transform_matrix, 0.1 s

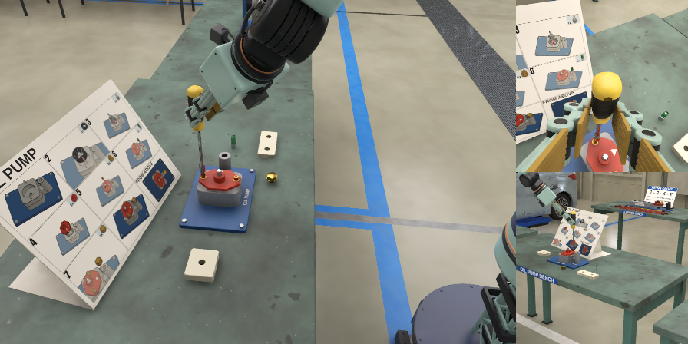R 902 -8 252, 52 -44 -73, -64 -76 0, 31. Camera 714 712 691, 7 -77 -63, -99 -10 2
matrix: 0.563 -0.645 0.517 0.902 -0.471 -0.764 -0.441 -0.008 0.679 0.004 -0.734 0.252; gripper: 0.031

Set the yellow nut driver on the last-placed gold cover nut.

matrix: 0.569 -0.645 0.511 0.902 -0.486 -0.764 -0.424 -0.009 0.664 -0.007 -0.748 0.251; gripper: 0.000
